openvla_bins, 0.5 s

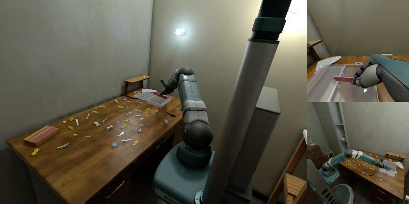R 67 -63 1445, -64 40 66, 67 -14 73, 0, tips 14 39 125, 17 52 126, 5 41 64. Base. Camera 1342, 8 -91 -41

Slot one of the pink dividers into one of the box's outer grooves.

141 122 153 124 133 129 0 128 128 128 128 128 128 128 128 128 128 128 128
